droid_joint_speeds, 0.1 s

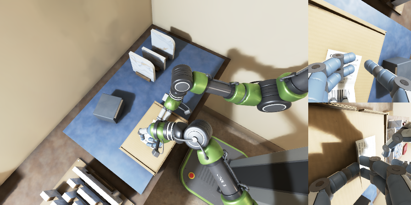R joints -25 4 104 10 -103 -59, 456 77 129, 5 78 -63, 4 62 78, 0, tips 0 -7 143, 12 6 146, -12 5 146. L joints -28 -16 124 -50 -61 -141, 469 166 157, 39 29 -87, 89 11 44, 14, tips 0 16 146, 12 -15 146, -12 -15 147. Torso joints 702. Base. Camera 358 244 795, 24 -33 -91, -85 -52 -4

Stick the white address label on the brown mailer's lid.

[0.00, 0.00, -0.01, 0.00, 0.00, 0.00, 1.00, 0.000, -0.054, 0.027, 0.000, 0.045, 0.030, 0.000, 0.057, 0.024, -0.34, 0.08, -0.38, -0.33, -0.07, 0.49, 0.89, 0.000, 0.000, 0.000, 0.000, 0.000, 0.000, 0.000, 0.000, 0.000, -0.001, 0.000, 0.000, 0.00]
